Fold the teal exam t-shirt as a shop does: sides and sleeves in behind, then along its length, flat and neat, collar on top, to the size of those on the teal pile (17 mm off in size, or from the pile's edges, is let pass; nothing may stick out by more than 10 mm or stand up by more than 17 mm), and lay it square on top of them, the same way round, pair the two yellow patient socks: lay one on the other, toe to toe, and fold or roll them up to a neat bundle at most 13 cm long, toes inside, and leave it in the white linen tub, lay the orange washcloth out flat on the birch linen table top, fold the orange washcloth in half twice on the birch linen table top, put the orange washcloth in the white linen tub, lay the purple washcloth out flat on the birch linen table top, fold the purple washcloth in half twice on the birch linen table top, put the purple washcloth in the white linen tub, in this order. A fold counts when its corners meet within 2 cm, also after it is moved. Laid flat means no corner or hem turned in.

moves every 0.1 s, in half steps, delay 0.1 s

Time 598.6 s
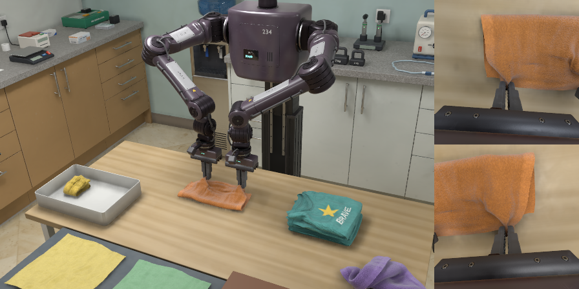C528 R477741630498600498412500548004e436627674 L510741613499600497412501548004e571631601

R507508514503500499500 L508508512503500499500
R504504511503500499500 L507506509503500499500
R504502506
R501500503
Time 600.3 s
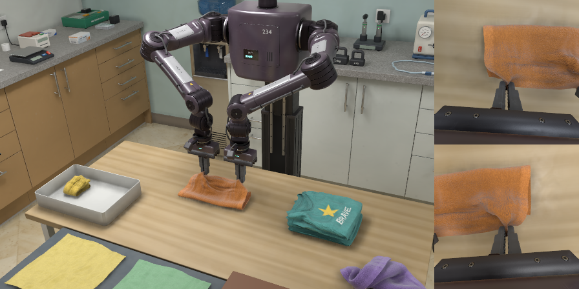C528 R475733628500600499412500547004e435623675 L508733611499600499412499547004e572627600

R487470479495500502500 L490472483495500502500
R485472478495500502500e503478497 L489472480495500502500
R486474477494500504500e503478497 L488474477495500502500
R486478477494500504500 L486476477495500502500
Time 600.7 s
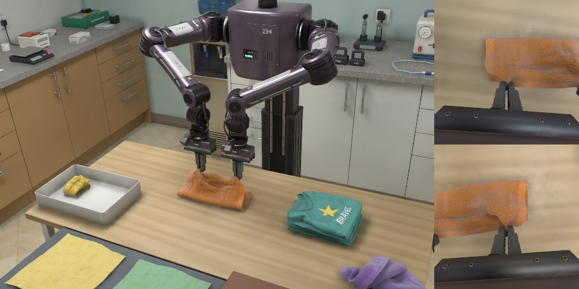C528 R472727622498600496412500547004e435618675 L506727606497600496412500547004e573624600

R484482476497500503500 L488480477495500502500e490484502
R483482473497500503500 L488482477495500502500
R485486474497500503500 L486486477495500502500
R486488477495500502500 L488488477
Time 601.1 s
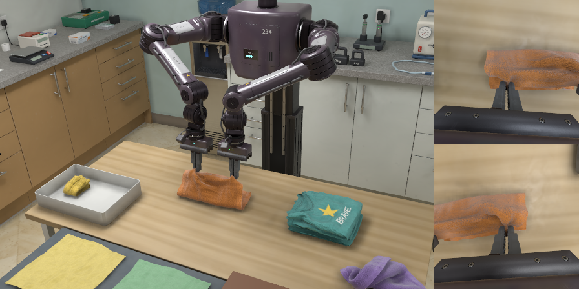C528 R469723616496600492412500547004e436616675 L502723601496600492412500547004e571620600

R486490477 L488488477497500503500
R484490476497500503500 L488490477
R488492477497500503500 L490492478496500500500
R487494479 L489492480496500500500
